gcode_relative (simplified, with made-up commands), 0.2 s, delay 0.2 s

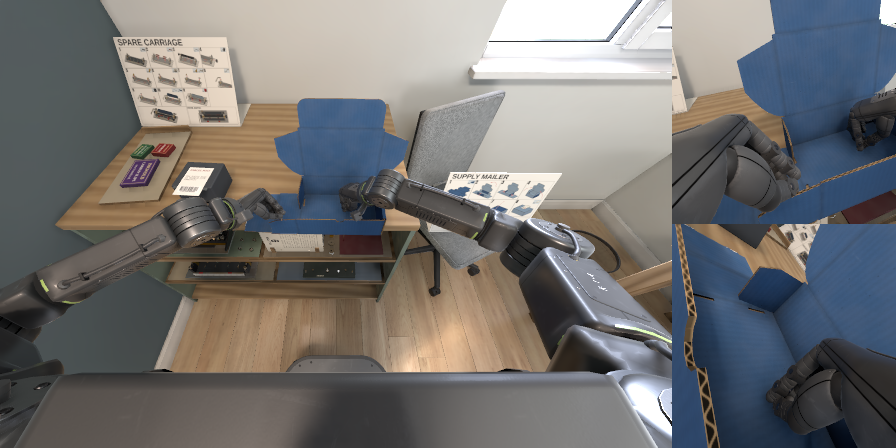R 556 -33 814, 8 5 -100, 78 62 10, 0, tips 11 37 101, 20 40 105, 2 40 104, -11 42 102, -23 44 92. L 471 139 902, 13 -57 -81, -99 -2 -15, 0, tips 11 -32 103, 18 -40 105, 4 -41 105, -11 -42 102, -23 -44 92. Base. Head 0 54. Camera 125 1 1339, 58 0 -81, 0 -100 0

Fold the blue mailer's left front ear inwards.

T1 G91 G1 X0.0 Y0.0 Z0.0 A0.0 B0.0 C0.0 S0.1
T2 G91 G1 X18.4 Y4.0 Z-10.7 A0.0 B0.3 C-1.5 S0.0
